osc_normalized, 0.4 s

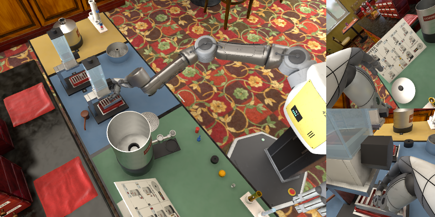R 913 -450 84, 58 29 -76, 32 -94 -11, 1, tips 17 39 133, 17 64 134, 7 48 67, -11 46 60. L 413 279 443, 1 0 -100, -100 -10 -1, 77, tips 11 -5 134, 26 -97 136, 7 -98 135, -11 -43 71. Base. Camera 826 291 1076, -14 -51 -85, -96 27 0

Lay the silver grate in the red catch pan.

[-0.001, 0.013, -0.004, 0.000, 0.000, 0.000, 1.00, 0.000, 0.005, 0.006, 0.000, 0.000, 0.000, 0.000, 0.000, 0.000, 0.000, 0.000, 0.000, 0.000, 0.000, 0.000, 0.000, 0.000, 0.000, -0.48, 0.000, 0.000, 0.000, 0.000, 0.000, 0.000, 0.000, 0.000, 0.000, 0.000, 0.000, 0.000, 0.000, 0.000, 0.000]
